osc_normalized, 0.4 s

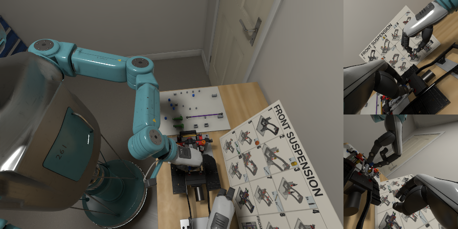R 631 -145 145, 35 45 -82, 29 79 55, 12, tips 15 33 124, 21 60 125, 4 60 125. L 528 -54 150, 3 1 -100, -99 -12 -3, 0, tips 16 -36 125, 17 -57 126, 7 -44 65. Base. Camera 507 -228 732, -7 55 -83, 100 4 -6

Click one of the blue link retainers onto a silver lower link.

[0.000, 0.000, 0.000, 0.000, 0.000, 0.000, 0.75, 0.000, 0.000, 0.000, 0.000, 0.000, 0.000, 0.000, 0.000, 0.000, -0.005, -0.029, -0.096, 0.000, 0.000, 0.000, 0.99, -0.006, 0.015, 0.001, -0.007, -0.021, 0.005, 0.000, 0.000, 0.001, 0.000, 0.000, 0.000]
